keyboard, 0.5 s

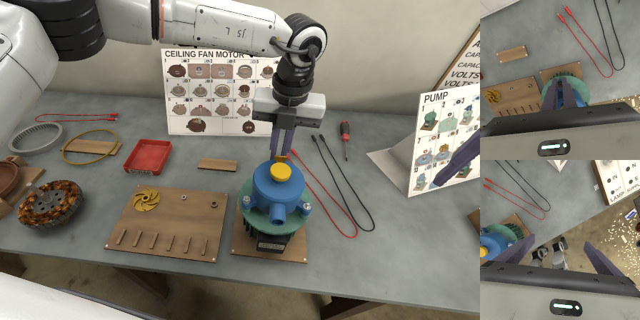R 351 253 147, 0 100 0, 70 0 -71, 128. L 91 379 351, 0 100 0, 98 0 -21, 12. Base. Head 15 48. Camera 561, 0 74 67, 100 0 0

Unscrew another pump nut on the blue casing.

L> a7 s2 q52 x12
